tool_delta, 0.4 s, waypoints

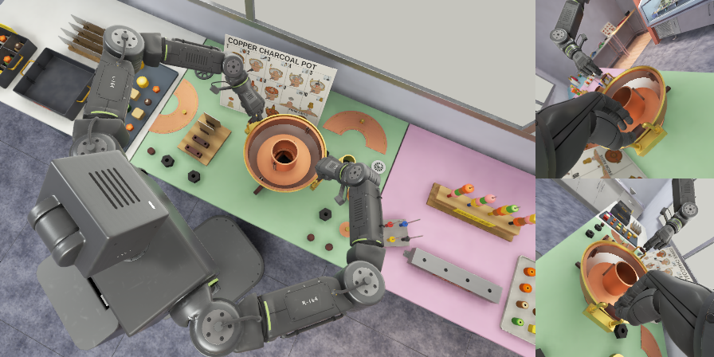R 175 1000 281, 0 100 1, -74 0 67, 0, tips 12 34 104, 20 39 105, 6 41 105, -8 35 51, -18 34 46. L -56 1003 495, 2 100 -3, -67 3 74, 11, tips 13 -28 105, 20 -52 105, 5 -51 105, -8 -33 55, -18 -32 50. Base. Camera 1228, 0 96 26, 100 0 0

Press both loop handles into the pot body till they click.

R500499507t500505498i500501500m500498499r500500500l500500500 L500500505500500500490t500492500i499507500m500506500r500500500l500500500 B500500500
